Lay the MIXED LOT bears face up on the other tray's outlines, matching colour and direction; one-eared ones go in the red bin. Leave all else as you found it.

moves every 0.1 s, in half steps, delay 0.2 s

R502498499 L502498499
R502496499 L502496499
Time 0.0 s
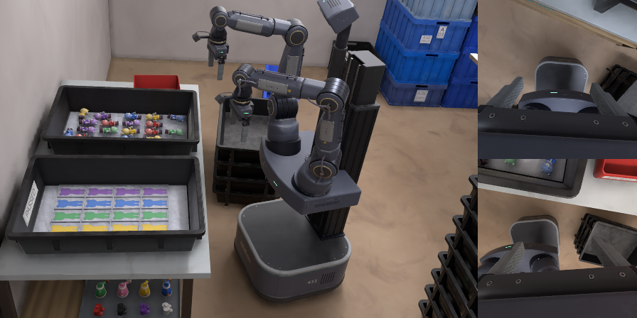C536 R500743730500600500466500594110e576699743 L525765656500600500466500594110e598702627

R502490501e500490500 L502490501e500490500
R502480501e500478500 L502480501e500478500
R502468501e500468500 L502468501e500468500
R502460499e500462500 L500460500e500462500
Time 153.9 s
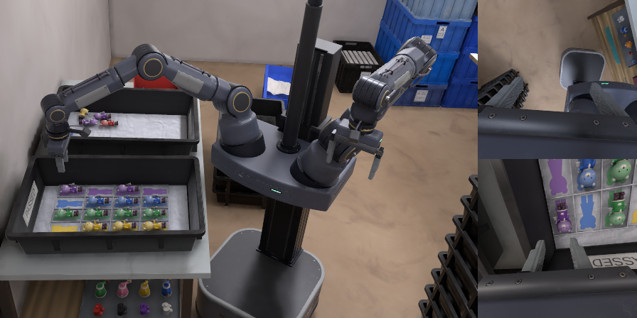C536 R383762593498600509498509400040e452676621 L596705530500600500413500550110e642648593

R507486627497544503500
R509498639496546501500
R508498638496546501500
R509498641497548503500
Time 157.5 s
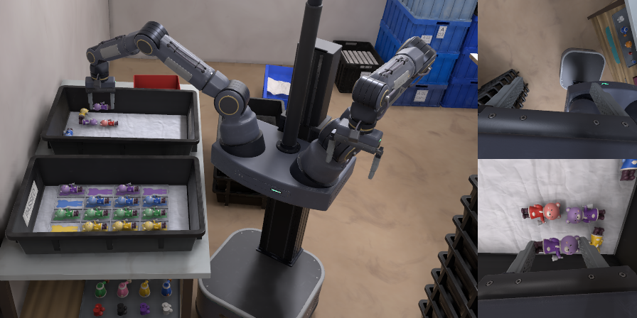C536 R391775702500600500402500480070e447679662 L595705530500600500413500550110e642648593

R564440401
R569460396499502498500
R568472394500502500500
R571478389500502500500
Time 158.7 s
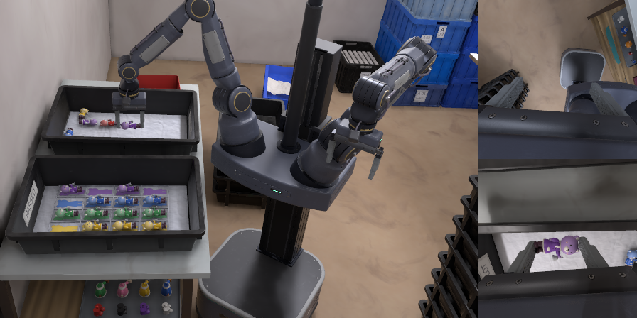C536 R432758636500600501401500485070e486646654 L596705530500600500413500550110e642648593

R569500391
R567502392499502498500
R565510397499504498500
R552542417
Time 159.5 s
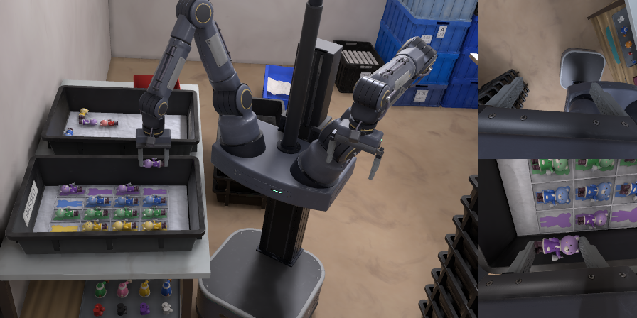C536 R456772598500600500401500487070e479649635 L596705530500600500413500550110e642648593

R502546499
R501522502
hold
hold
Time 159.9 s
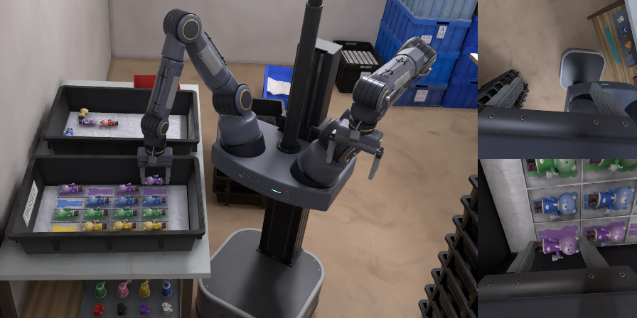C536 R457784597500600501401500488070e473654625 L596705530500600500413500550110e642648593

hold
hold
R501500502
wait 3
R501522502498500501500
R501542502
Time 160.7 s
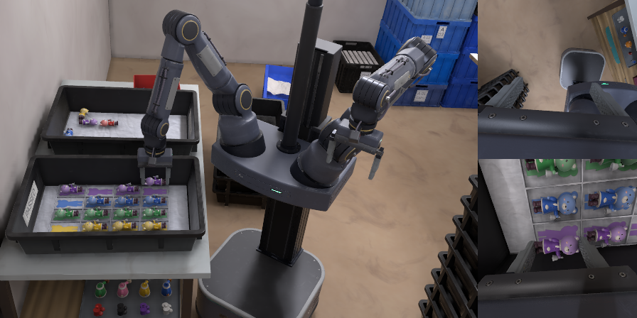C536 R457784597500600501401500488070e473654625 L596705530500600500413500550110e642648593

R499540502
R499526502500500500510
R501512502500500500508
hold
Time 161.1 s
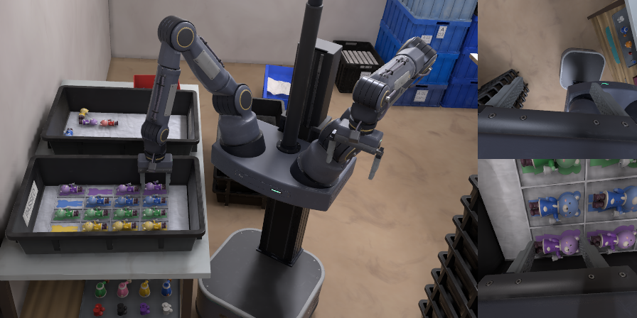C536 R456791597500600500401500488070e469659619 L596705530500600500413500550110e642648593

hold
hold
hold
R501496502
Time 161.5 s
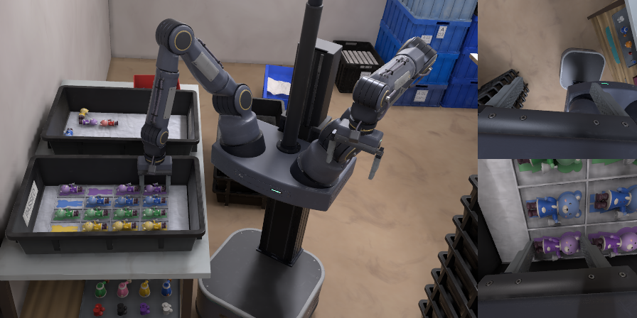C536 R456792597500600500401500488078e469660619 L596705530500600500413500550110e642648593

R501480502
R502460501500500500462
R502428501
R499404502
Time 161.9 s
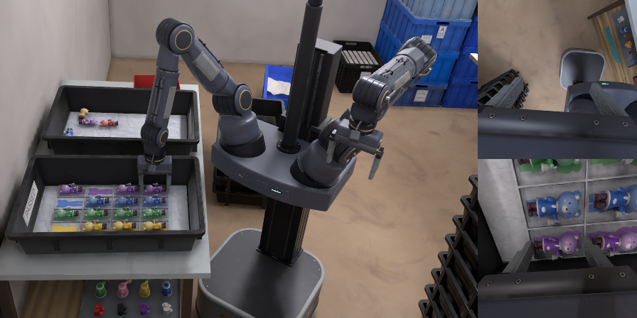C536 R456790597500600500401500488071e471657622 L596705530500600500413500550110e642648593

R490390516
R477392534501500502500
R453424565502502501500
R432460592507502502500
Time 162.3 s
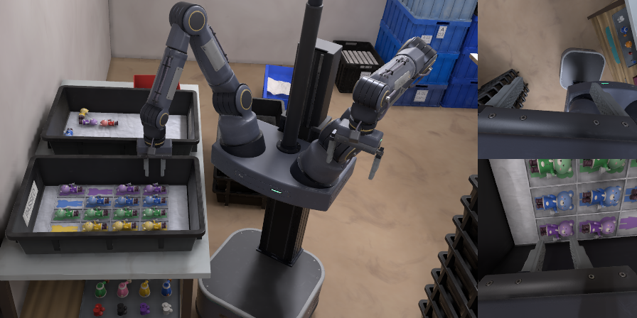C536 R455770599500600500401500488040e481647641 L596705530500600500413500550110e642648593

R420486608509504502500
R417496613509504503500
R416498615507504504500
R416498615507502504500
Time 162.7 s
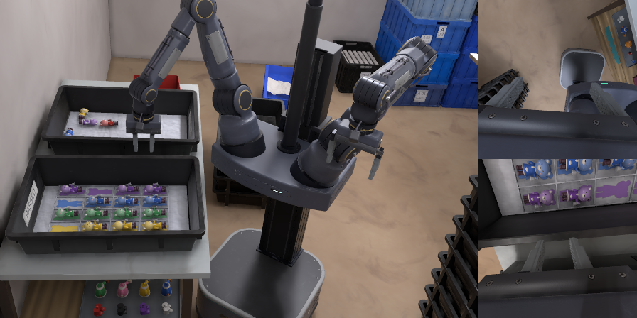C536 R440762618499600504400499491040e483646649 L596705530500600500413500550110e642648593

R417500613509502503500
R415500613510504505500
R417500613510504505500
R418500615510504505500
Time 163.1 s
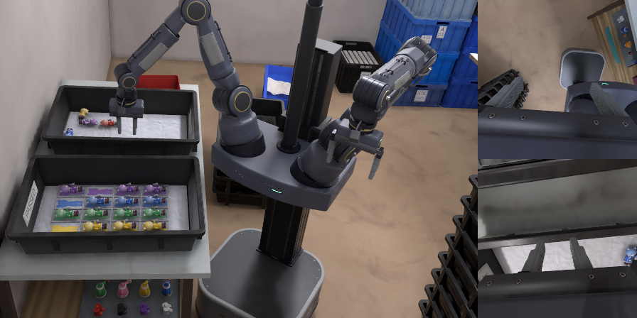C536 R423762642497599510400497492040e478649649 L596705530500600500413500550110e642648593

R417502613507504504500e447534489
R415502613507504504500
R417504613510502505500
R416508615510502505500
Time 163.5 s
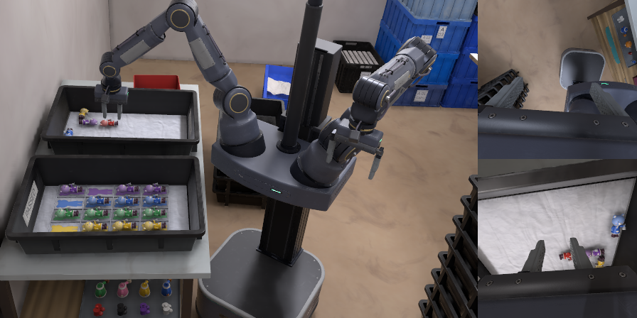C536 R405762666494599516400495495040e467656648 L596705530500600500413500550110e642648593

R417514613508504506500
R417520611508504506500
R420530608508504506500
R421540605507502504500
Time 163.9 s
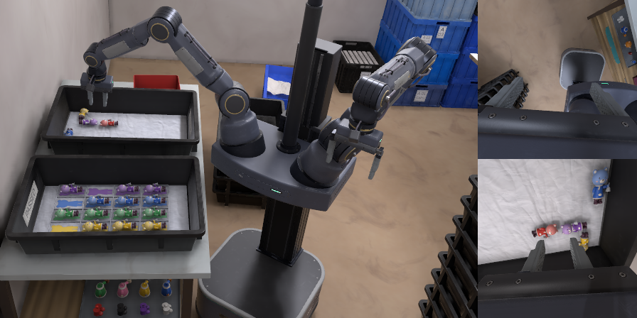C536 R387764690492597522400492497040e453670653 L595705530500600500413500550110e642648593

R435554589506502505500
R450564570
R470558540
R486544517
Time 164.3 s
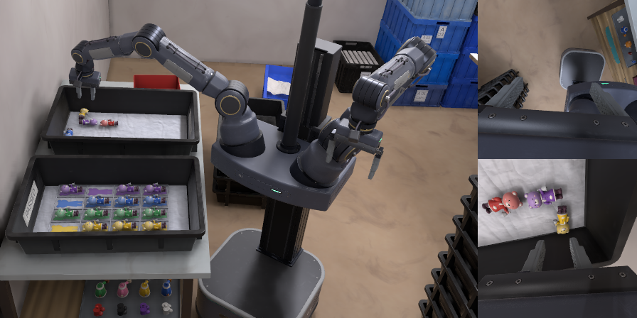C536 R372774710490596527400490499040e441691663 L595705530500600500413500550110e642648593

R494522502
hold
R502500499
hold
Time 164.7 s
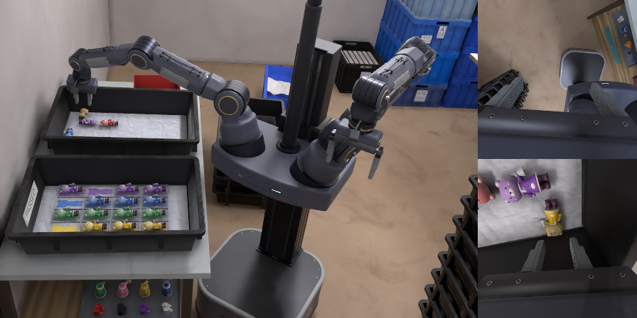C536 R368782714490596527401490499040e439697665 L595705530500600500413500550110e642648593

R502502499
R501520498
R503540497
R506548498502500499500
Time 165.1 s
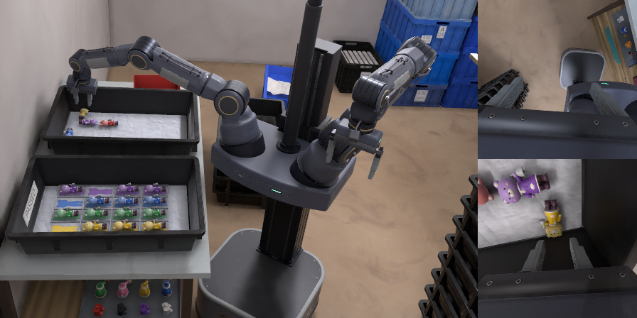C536 R368783714489596527401489499040e439698665 L595705530500600500413500550110e642648593

R504536499502500501484
R502520499
hold
R502498501
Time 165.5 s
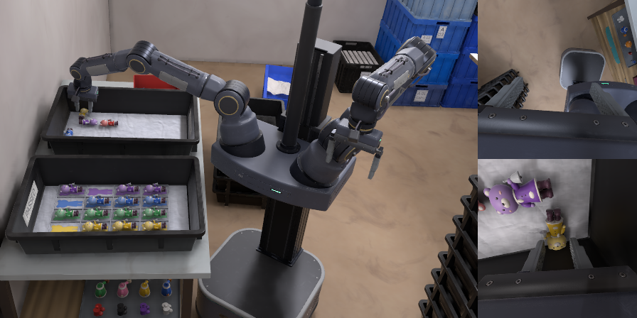C536 R369792714489595528401489498040e438702665 L595705530500600500413500550110e642648593

R502496499
R502480499
R501458498500500500492
R504430486500498500500
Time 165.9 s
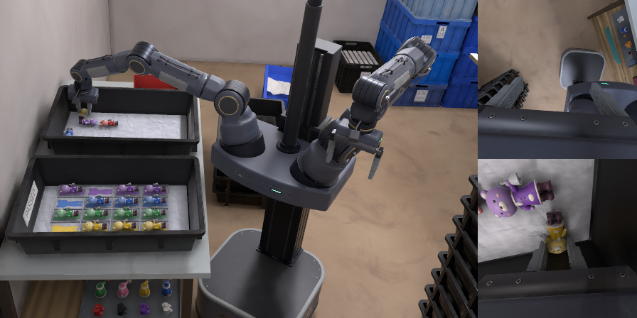C536 R369792714489595528401489498030e438701665 L595705530500600500413500550110e642648593

R507412467498496499500
R509410433497488497500
R512422400497480497500
R515442378496470495500
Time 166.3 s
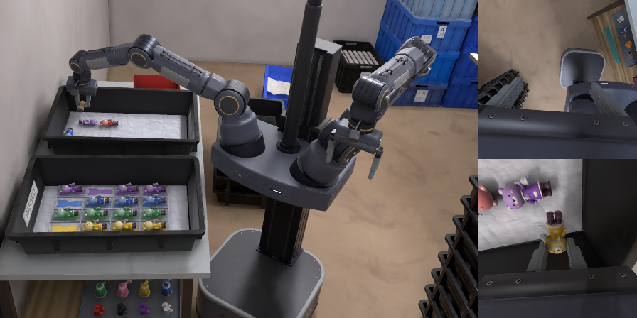C536 R369777709489596527401489496030e442688660 L595705530500600500413500550110e642648593

R516456368496462493500e532436446
R518470365496458493500e531448451
R516476366494458495500e530456460
R516480359494458495500
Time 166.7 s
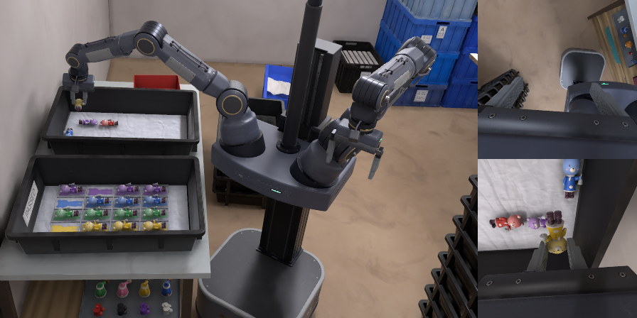C536 R372766683487597522404493473030e449674650 L595705530500600500413500550110e642648593

R516484361495458497500
R516490361495458497500
R516492361496456499500
R517496363498458499500
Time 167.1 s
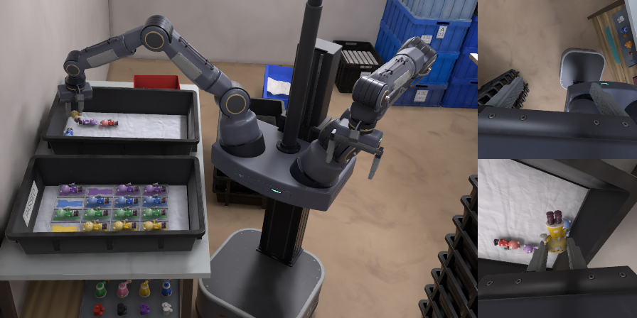C536 R375762654484598514417494445030e454667642 L595705530500600500413500550110e642648593

R516496361496458501500
R516500359496458501500
R517500363497458503500
R517502363499458502500
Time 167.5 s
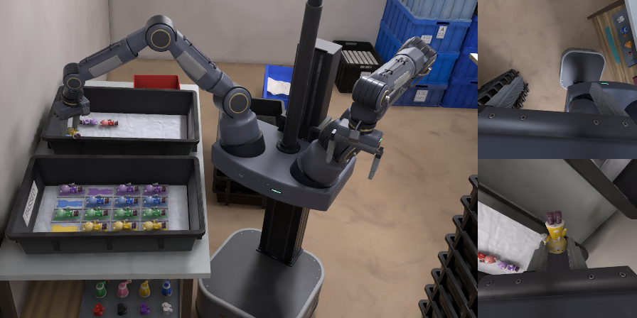C536 R378762624481598506437493422030e456666635 L595705530500600500413500550110e642648593

R517504363497458503500
R516508361497456505500
R514510362498456507500
R515516364500458506500
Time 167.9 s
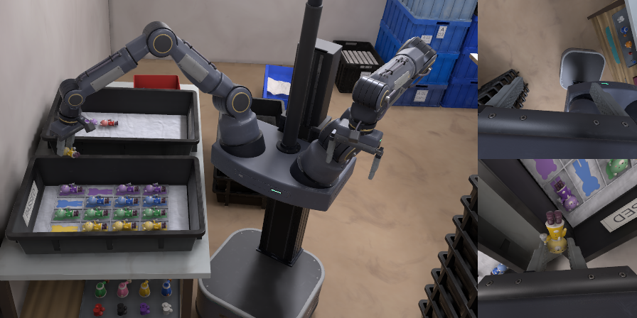C536 R382763595478598499464491407030e456669626 L595705530500600500413500550110e642648593

R516522366500458506500e495540435
R516530368498462507500
R516540374498468507500
R514554393500476506500
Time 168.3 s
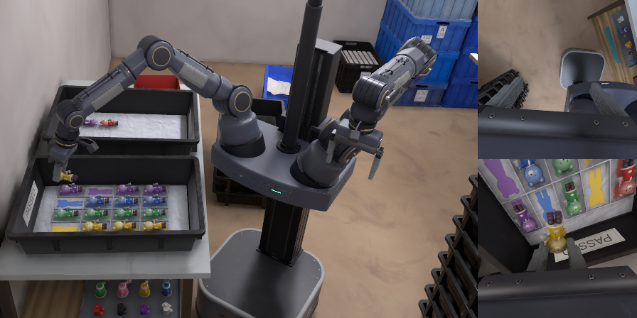C536 R385767566476597491495490401030e454678613 L595705530500600500413500550110e642648593

R510562417499484504500
R506556452
R504542478
R501522496
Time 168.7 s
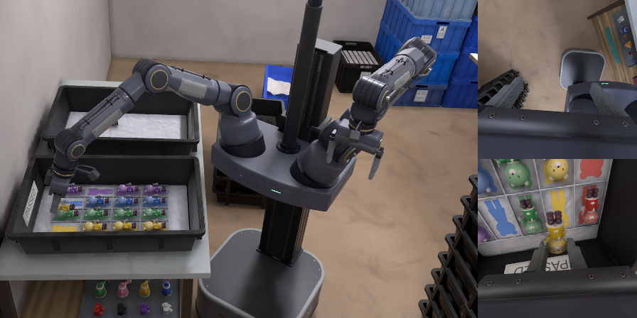C536 R387779545474596487511490401030e453690602 L596705530500600500413500550110e642648593

hold
hold
hold
hold
